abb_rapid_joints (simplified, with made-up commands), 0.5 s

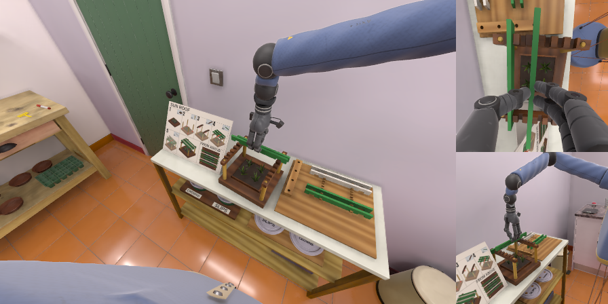R joints 112 3 -110 100 -68 17 14, 682 174 237, 3 0 -100, -99 13 -3, 4, tips 0 -14 175, 15 12 178, -15 12 177. Torso joints 748. Base. Camera 130 36 746, 63 33 -71, 46 -89 0
MoveAbsJ [112.2,2.9,-110.0,99.8,-68.2,16.6,13.8], v10, fine, tool0;
g_MoveTo 3.7;
Set_thumb [0.0,-13.9,175.4];
Set_index [15.2,12.3,177.6];
Set_middle [-15.2,12.2,177.4];
Set_torso [747.9];
Set_base [0.0,0.0,0.0];

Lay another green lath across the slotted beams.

MoveAbsJ [110.0,2.6,-111.1,99.5,-67.4,14.4,13.8], v80, fine, tool0;
g_MoveTo 0.0;
Set_thumb [0.0,10.4,162.5];
Set_index [15.2,-7.7,168.2];
Set_middle [-15.2,-7.8,168.2];
